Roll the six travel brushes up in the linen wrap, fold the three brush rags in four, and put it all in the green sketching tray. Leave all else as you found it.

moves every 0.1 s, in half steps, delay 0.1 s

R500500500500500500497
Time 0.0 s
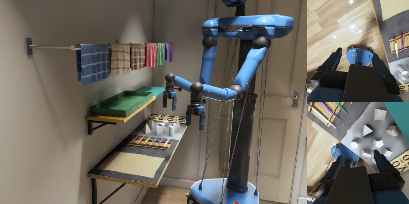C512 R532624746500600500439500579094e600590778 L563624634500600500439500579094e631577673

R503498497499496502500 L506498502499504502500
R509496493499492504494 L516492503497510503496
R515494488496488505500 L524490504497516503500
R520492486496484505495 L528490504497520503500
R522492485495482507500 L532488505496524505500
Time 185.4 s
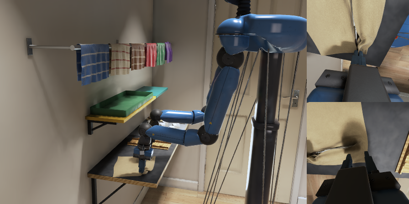C512 R493662634480598505501495600040e584604643 L486670583493600502596507474002e564605551

L490512505498500493500
L490512505498500493500
L492510504
L495508502499500497500
L497508501
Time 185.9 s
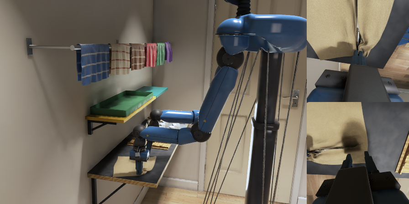C512 R493663634480598505501495600040e584604643 L483674584499600500596501474002e557603554

L497508501
hold
L500504500500500500510
L500504500500500500508
hold
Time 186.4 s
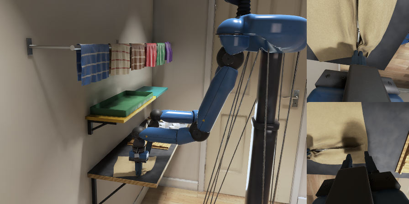C512 R493662634480598505501495600040e584604643 L483676585500600500596500474002e555602554

hold
L501502498500500500506
L500502500
hold
hold
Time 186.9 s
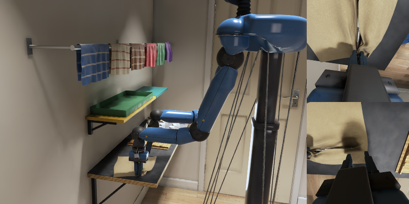C512 R494662634480598505501495600040e584604643 L482676585500600500596500474011e555602554

hold
hold
hold
hold
hold
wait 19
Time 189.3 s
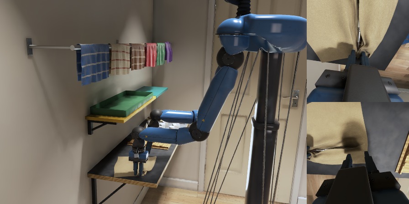C512 R493662634480598505501495600040e584604643 L482676585500600500596500474018e555602554

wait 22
L501502498500500500508
hold
hold
hold
hold
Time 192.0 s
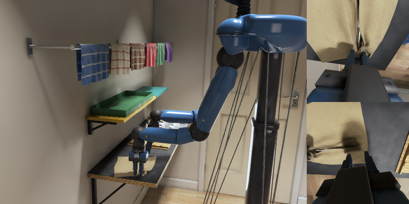C512 R493662634480598505501495600040e584604643 L482676585500600500596500474026e555602554

hold
L500502500500500500508
hold
L503502499500500500508
hold
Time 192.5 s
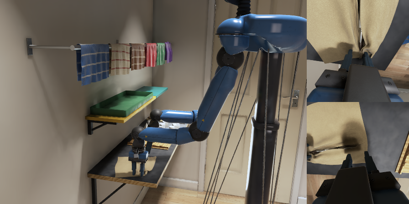C512 R493662634480598505501495600040e584604643 L482676585500600500596500474040e555602554

L500502500500500500508
hold
hold
L501498498
L501492498
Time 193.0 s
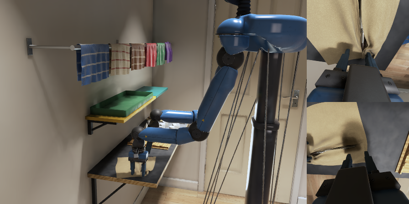C512 R493662634480598505501495600040e584604643 L482676585500600501596500473050e555602554

L501486498
L499480496
L501476492501500503500
L502474488504502506497
L504470482509502510500
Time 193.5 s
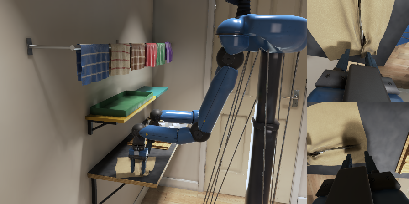C512 R493663634480598505501495600040e584604643 L482671583498600501596502473050e556603553

L508468477514502514495
L509466474517502517500
L509464474517502517494
L509466474517502517500
L509470476515500516500
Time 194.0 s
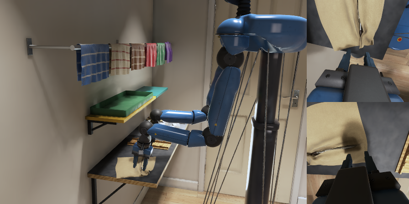C512 R493662634480598505501495600040e584604643 L484661577484597516594520473042e569606547

L507476479512500513500
L505482485509502510500
L503490492506502506500
L501498498501500503497
L500500500500500500497
